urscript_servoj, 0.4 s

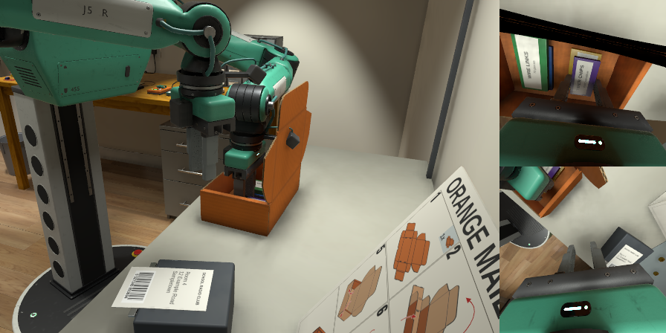R joints 102 34 -106 92 100 -81 -18, 627 -163 972, -2 0 -100, 96 -27 -2, 30. L joints 72 17 -85 87 73 -89 84, 590 5 832, 0 -1 -100, 25 -97 1, 44. Torso joints 614. Base. Camera 1009 -572 1213, -53 75 -39, 81 59 3
servoj([1.7795, 0.5919, -1.8457, 1.6141, 1.7517, -1.4130, -0.3099]) # right
rq_move(185) # right
servoj([1.2548, 0.2955, -1.4784, 1.5232, 1.2712, -1.5468, 1.4660]) # left
rq_move(153) # left
set_torso([0.614])
set_base([0.000, 0.000, 0.0000])

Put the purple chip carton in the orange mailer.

servoj([1.7791, 0.5916, -1.8457, 1.6130, 1.7518, -1.4129, -0.3106]) # right
servoj([1.2453, 0.2980, -1.4821, 1.5208, 1.2609, -1.5360, 1.4607]) # left
rq_move(158) # left
set_base([0.000, 0.000, -0.0001])
